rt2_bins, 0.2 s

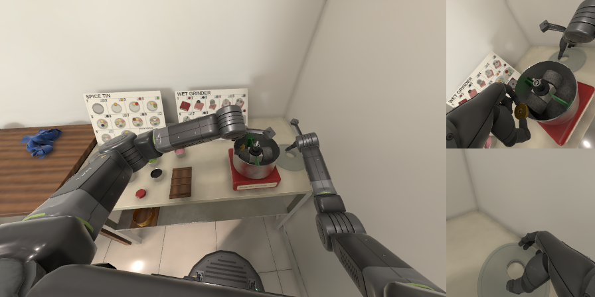R 659 -302 87, 39 24 -89, 51 -86 0, 76, tips 15 1 125, 24 92 126, 6 92 126, -10 40 66, -22 39 60. L 480 -7 232, 0 0 -100, -98 18 0, 16, tips 17 -25 107, 18 -67 108, 6 -45 63, -10 -41 56, -22 -42 51. Base. Head 7 47. Camera 72 9 662, 68 8 -73, 12 -99 0

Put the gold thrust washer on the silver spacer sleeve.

0 128 128 128 128 128 128 54 128 128 128 128 128 128 128 128 128 128 128 128 128 128 128 150 100 129 129 128 121 253 128 128 128 128 128 128 128 128 128 128 128 128 128 128 128 128 128 128 128 128
